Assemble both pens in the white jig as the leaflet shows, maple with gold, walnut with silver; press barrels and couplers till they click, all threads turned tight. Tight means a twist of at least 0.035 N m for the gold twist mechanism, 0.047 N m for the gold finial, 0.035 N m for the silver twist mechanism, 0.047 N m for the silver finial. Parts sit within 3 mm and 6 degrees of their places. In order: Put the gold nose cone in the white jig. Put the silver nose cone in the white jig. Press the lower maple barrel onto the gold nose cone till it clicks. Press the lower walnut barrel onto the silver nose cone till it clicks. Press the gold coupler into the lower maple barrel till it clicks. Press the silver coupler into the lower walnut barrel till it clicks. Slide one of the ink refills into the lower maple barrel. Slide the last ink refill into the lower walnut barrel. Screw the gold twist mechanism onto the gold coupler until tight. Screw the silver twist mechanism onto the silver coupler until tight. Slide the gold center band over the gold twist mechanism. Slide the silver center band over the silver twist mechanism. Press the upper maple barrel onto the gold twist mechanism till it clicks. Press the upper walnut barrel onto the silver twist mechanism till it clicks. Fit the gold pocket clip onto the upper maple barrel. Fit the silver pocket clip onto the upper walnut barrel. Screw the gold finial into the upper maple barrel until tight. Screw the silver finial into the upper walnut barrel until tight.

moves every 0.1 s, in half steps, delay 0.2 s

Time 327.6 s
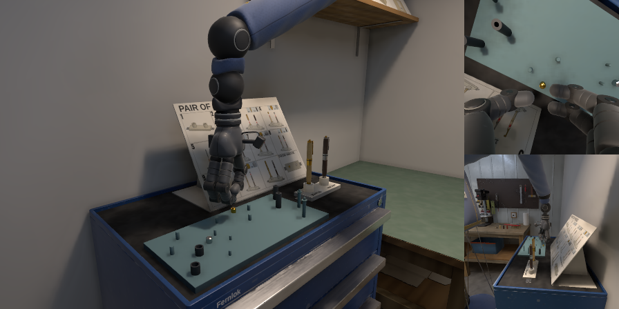C514 R499568415501600500459500409022t500477658i515521660m485521660e584429458

R500508497
R498518496e493512499
R498524496e490516499
R498524496e493520502
R501520496e497516503
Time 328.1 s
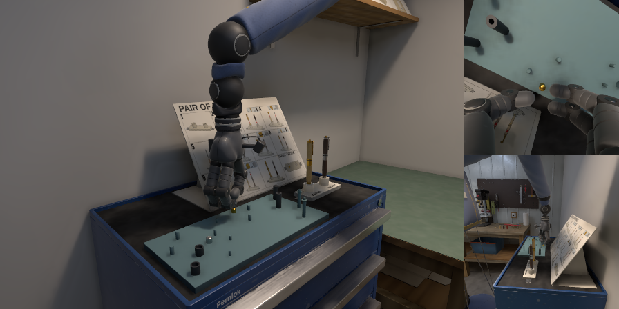C514 R498571415500600500459500409021t500478658i515521660m485521660e583430458

R503514497
R500506497
hold
hold
Rt500504500i500496500m500496500
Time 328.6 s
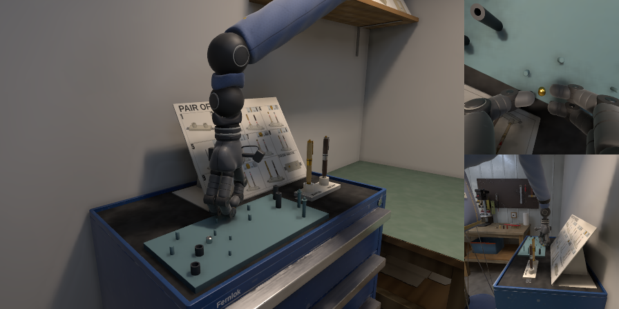C514 R498576415500600500459500409021t500478658i515521660m485521660e581433457

Rt500505500i500495500m500495500
Ri500495500
Rt500503500i500495500m500495500
Rt500503500i500495500m500495500
Rt500503500i500495500m500495500
Rt500503500i500495500m500495500
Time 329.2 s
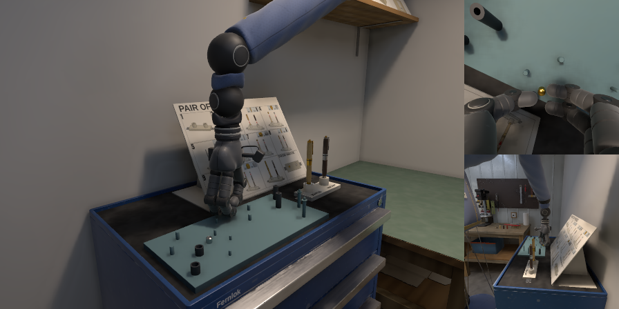C514 R498576415500600500459500409011t500483658i515515660m485515660e581433457

Rt500504500i500495500m500495500
Rt500499500i500500499m500495500
R503498497t500501499i500499499m500500499
Rt500502498i500497498m500500499
Rt500503498m500500499
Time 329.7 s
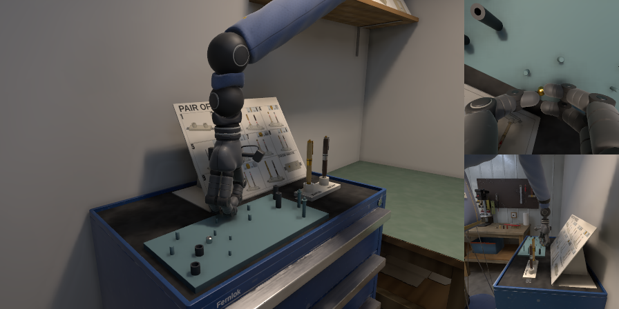C514 R498576415500600500459500409003t500484659i515512661m485508660e581433458

Rt500504498i500496498
hold
Rm500499499
hold
hold
R501482498502492501500
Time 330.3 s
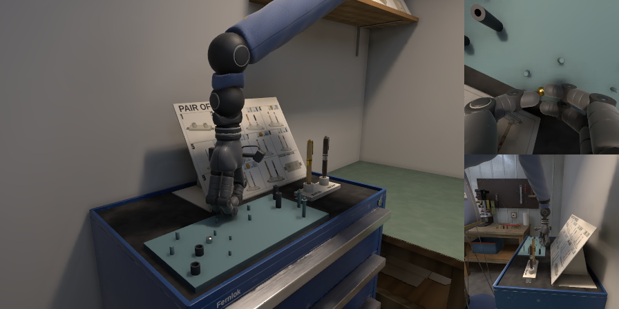C514 R498576415500600500459500409003t500485659i515512660m485508659e581433458

R506464500502478501500
R520452504500456500500
R533448510498436499500e536452504
R541450517498422499500e540446503
R542454518500412500500e543448503
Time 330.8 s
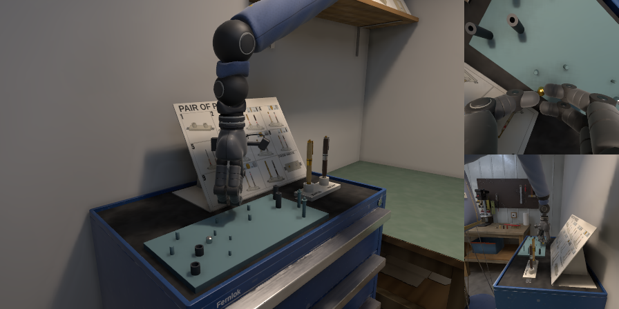C514 R501569416500600500483500401003t500485659i515512660m485508658e585428458

R544458517501408498500e543452503
R542462518501408498500e544454501
R544466517501410498500e541458498
R544466517501408498500e543460500
R544468517500408497500e541462498
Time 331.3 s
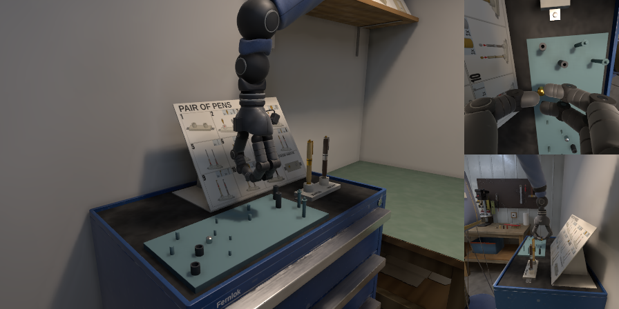C514 R513557422499600500563501422003t500485659i515512660m485508658e597413458

R544470517500408497500e544464498
R542470518500410500500e547466498
R544468519500410500500e549466498
R543468521501412498500e544468495
R543470521501412498500e544472495
